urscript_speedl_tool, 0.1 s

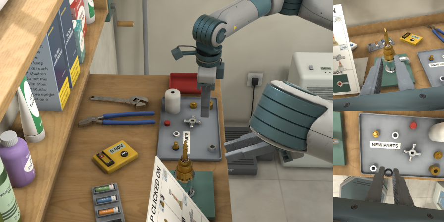R 105 815 1022, 0 100 0, 13 0 99, 19. L 149 765 795, -91 42 4, 4 0 100, 26. Base. Camera 1775, -1 62 78, 100 1 0

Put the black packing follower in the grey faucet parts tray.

speedl(in_tool([-0.036, 0.180, 0.150, 0.01, -0.05, 0.01]), a=5) # right
rq_move(255) # right
speedl(in_tool([0.000, 0.000, 0.000, 0.00, 0.00, 0.00]), a=5) # left
rq_move(203) # left
set_base([0.000, 0.000, 0.00])
